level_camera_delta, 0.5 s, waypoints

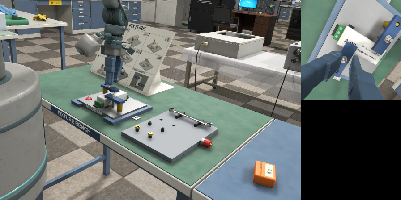R -131 361 1011, -6 99 -11, -46 -13 -88, 18. Base. Camera 450, 3 39 92, 100 -7 0

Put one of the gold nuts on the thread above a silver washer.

R580475350498543503500 B500500500
